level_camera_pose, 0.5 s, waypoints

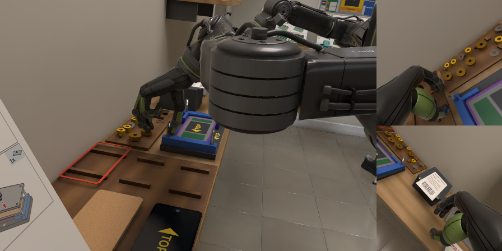R 165 216 1070, 1 100 0, -100 1 -5, 30, tips 15 24 125, 24 69 126, 6 69 126, -10 40 66, -21 39 59. L -35 267 678, 0 100 -1, 98 0 -21, 32, tips 15 -20 125, 24 -67 126, 6 -68 126, -10 -40 66, -21 -39 60. Base. Camera 327, 3 35 93, 100 -10 0
R541554518501600500400501495030t500500500i500500500m500500500r500500500l500500500 L491567420500600499598500479032t500500500i500500500m500500500r500500500l500500500 B500500500

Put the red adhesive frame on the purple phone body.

Rt500498500m500501500 L474568399500600500598500479016t500489499i499506499m500506499r500500499l500500499
